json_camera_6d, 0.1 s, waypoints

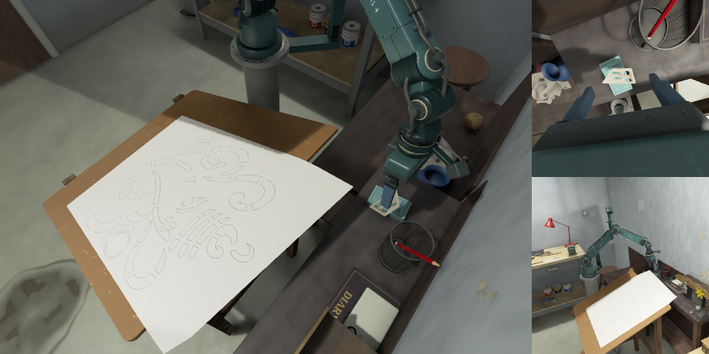R 287 21 648, 12 63 76, -71 59 -38, 96. Camera 1478, -5 -53 -85
{"arm": {"position": [0.287, 0.021, 0.648], "rotation": [0.698, 0.495, -0.517, -0.706, 0.594, -0.385], "gripper": 0.096}}

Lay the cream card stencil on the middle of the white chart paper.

{"arm": {"position": [0.288, 0.023, 0.669], "rotation": [0.750, 0.519, -0.411, -0.659, 0.647, -0.384], "gripper": 0.096}}
